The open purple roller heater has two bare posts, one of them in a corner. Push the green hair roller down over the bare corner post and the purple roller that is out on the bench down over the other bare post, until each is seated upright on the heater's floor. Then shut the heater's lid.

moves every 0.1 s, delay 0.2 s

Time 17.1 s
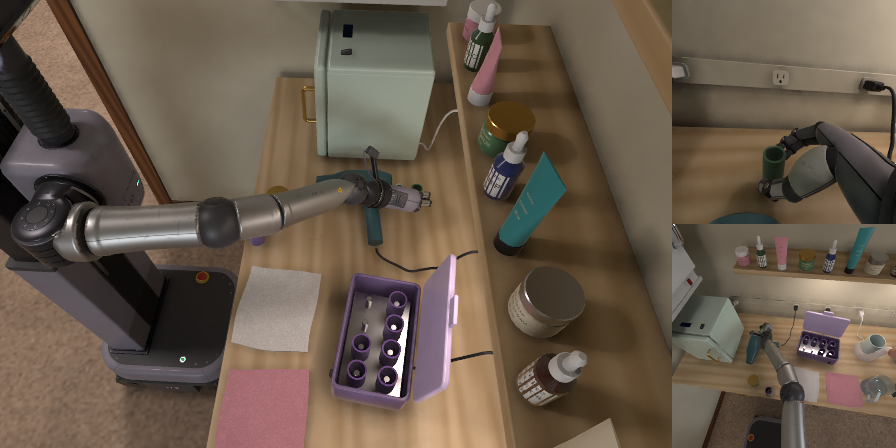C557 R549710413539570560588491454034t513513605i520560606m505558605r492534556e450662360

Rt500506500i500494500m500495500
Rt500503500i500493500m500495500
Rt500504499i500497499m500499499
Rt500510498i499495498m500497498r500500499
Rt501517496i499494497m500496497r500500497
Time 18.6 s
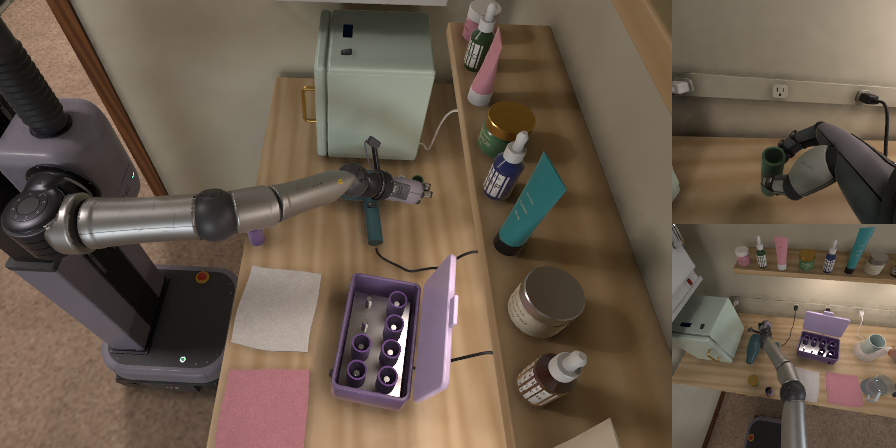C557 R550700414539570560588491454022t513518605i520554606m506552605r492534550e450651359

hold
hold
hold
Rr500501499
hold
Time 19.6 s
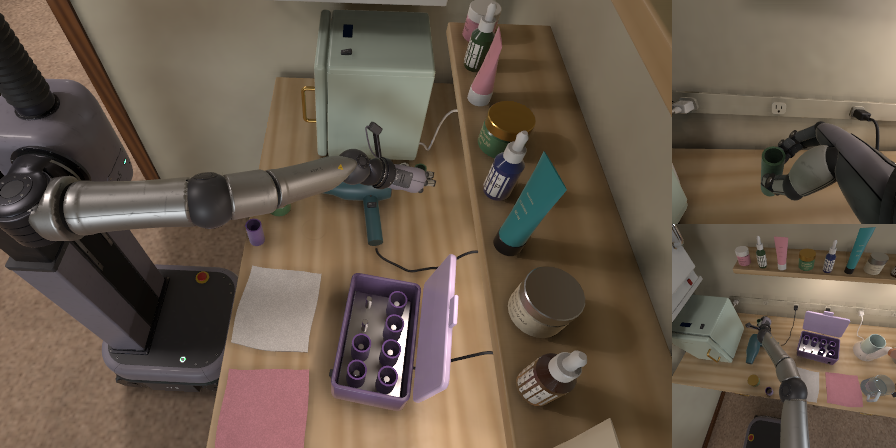C557 R549692413538570560589491455022t513518605i520554606m506552605r492536547e450644359

R455493471500474500500
R453493472500473500500
R453494472500473500500
R453494472500474501500
R454495472500474501500
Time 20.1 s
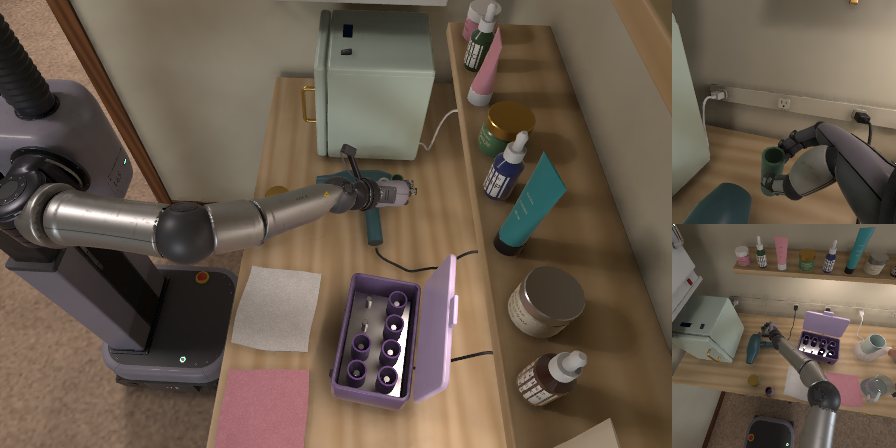C557 R532690402517571569599490486022t513518605i520554606m506552605r492536547e446632333

R454495471500474501500e484469483
R454498471500474501500e485478482
R455503472500474501500
R459515475500478501500
R466527479500484501500
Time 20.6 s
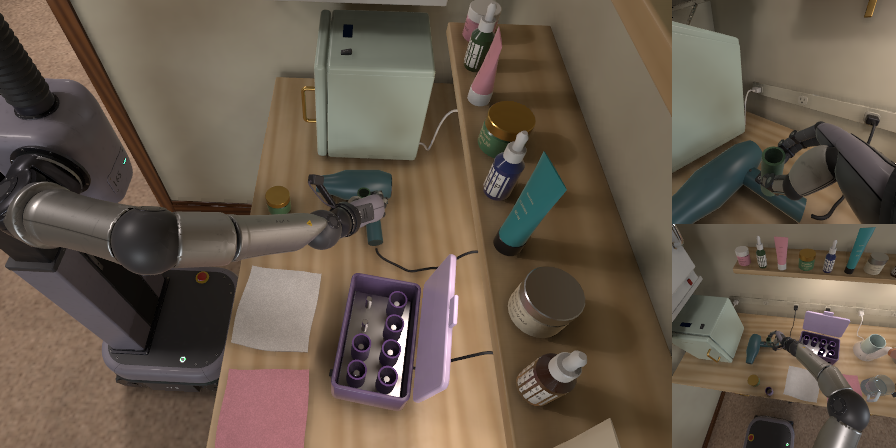C557 R516689393495570571598490517022t513518605i520554606m506552605r492536547e441622327

R475538486500490500500
R485543492
R492540497e505528495
R497533499e505526497
R498525500e504520499
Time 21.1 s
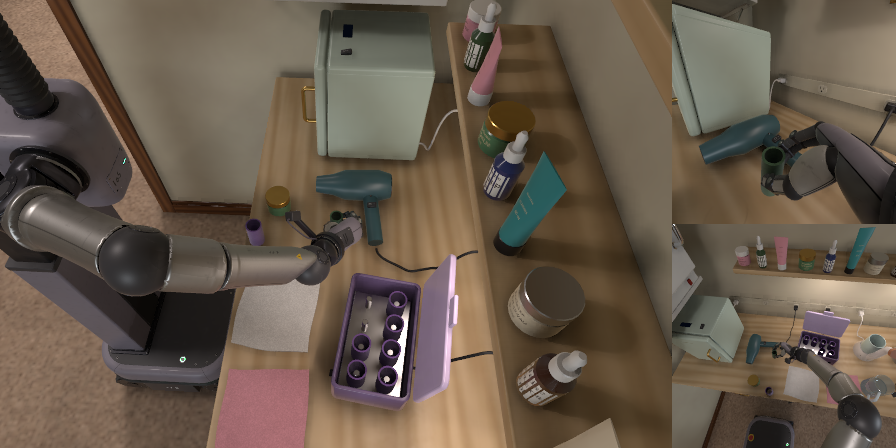C557 R503701384479570568592491537022t513518605i520554606m506552605r492536547e439628321

R499518501e503515500
R499511501e502510500
Re501504501
hold
R499500501
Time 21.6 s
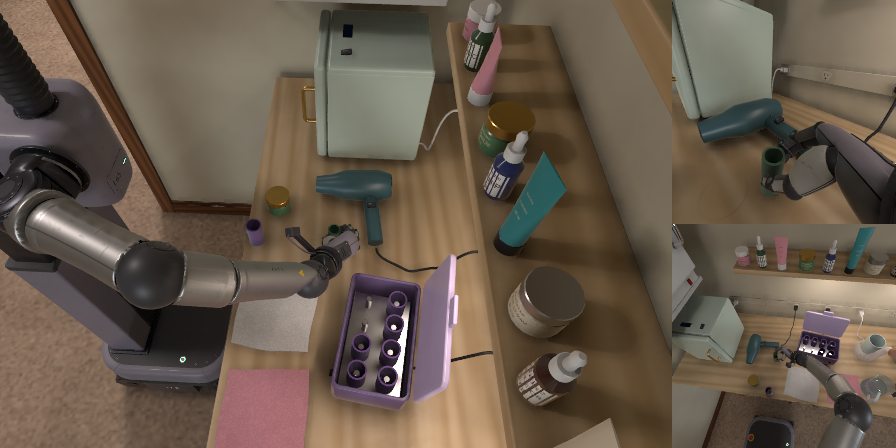C557 R503710384479570568592491538022t513518605i520554606m506552605r492536547e441634321

hold
hold
Rt502512497i500493498m499495498
Rt501504499i500498499m500498499
Rt500499500i500501500m500501500
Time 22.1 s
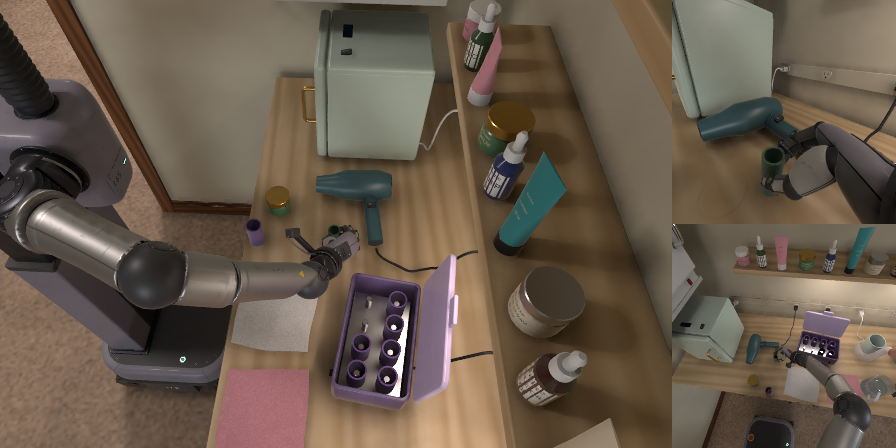C557 R503710384479570568592491538022t513518605i520554606m506552605r492536547e441634321

Rt500498500i499502500m500503500
Rt500497500i499503500m500504500
Rt500496500i499504500m500504500
Rt500497500i500503500
Rt500501500i500504500m500505500r500499504
